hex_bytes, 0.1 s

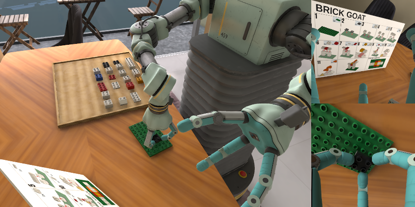R 26 574 476, 0 100 0, 53 0 -85, 33, tips 0 -24 132, 22 12 132, -22 12 133. L 101 296 194, -83 39 -41, -54 -76 36, 142, tips 0 82 147, 71 -41 147, -71 -41 147. Base. Camera 1345, 3 65 76, 100 -4 0

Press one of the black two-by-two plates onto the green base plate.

7FC7FE80D800800800DEF800800800800800800800800800800800800800800800000800800800800800800800800800800800800
